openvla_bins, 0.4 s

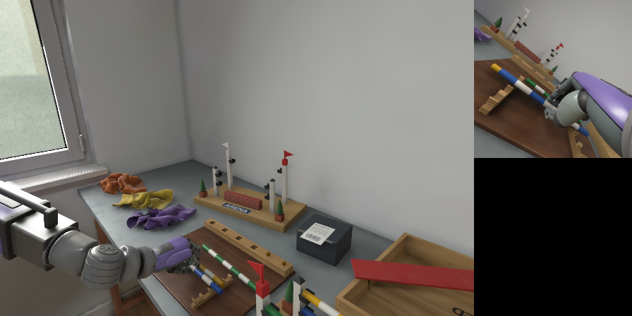R -117 273 708, 41 71 58, 62 -68 39, 9, tips 15 35 122, 23 60 122, 6 60 123, -8 29 67, -17 31 59. Base. Camera 512, -4 -95 -30

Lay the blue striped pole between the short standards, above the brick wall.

127 114 124 128 128 128 0 128 128 128 128 128 128 128 128 128 128 129 127 128 128 128 128 128 128
